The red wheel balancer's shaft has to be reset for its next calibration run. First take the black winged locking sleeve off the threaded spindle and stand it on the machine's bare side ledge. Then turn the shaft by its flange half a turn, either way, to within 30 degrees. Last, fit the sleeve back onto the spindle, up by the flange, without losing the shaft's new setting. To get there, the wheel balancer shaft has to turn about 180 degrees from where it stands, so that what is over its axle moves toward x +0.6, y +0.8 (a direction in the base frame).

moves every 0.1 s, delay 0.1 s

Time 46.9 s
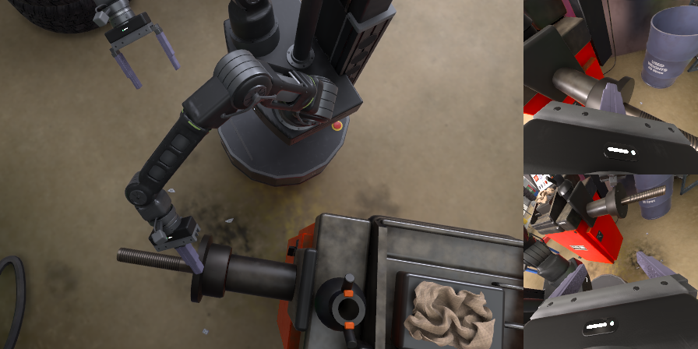C578 R433741359543559432410529468110e468668450 L461759230540561431409535478000e491680327

L496508474503501500500
L497508479503500500500
L499501486
L500493492
L500493497
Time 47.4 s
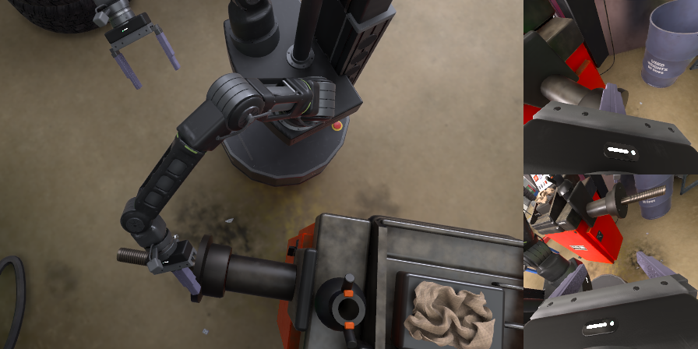C578 R433741359543559432410529468110e468668450 L460760220540563434409537480000e488684320

hold
hold
L501488498500500500540
L503478495499499500540
L515475495495496499540
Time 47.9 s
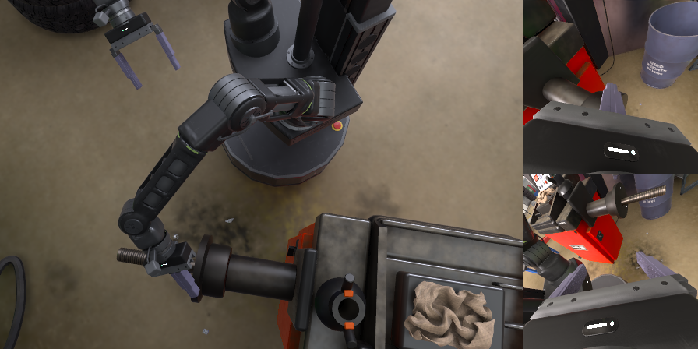C578 R433741359543559432410529468110e468668450 L460755218540563434409536479000e490683319

L528478497491493498540e502494510
L537481500489490498540e501494514
L541483501487489497540
L542485502486489497540
L542485502486489497540
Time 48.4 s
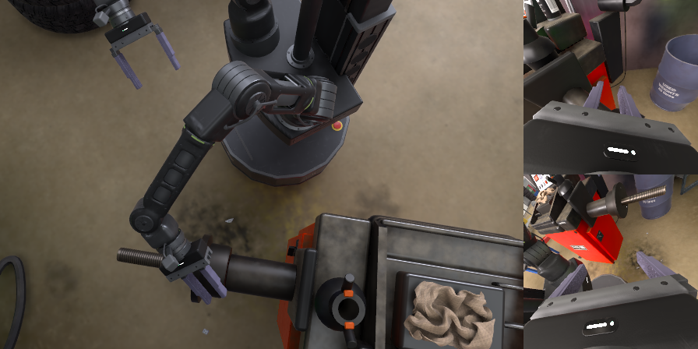C578 R433741359543559432410529468110e468668450 L479745218555546430416533457043e491680326

L542485503487488497540
L542486503487488497540
L542486503487489497540
L542485503487489497540
L541485504487488497500e490506505
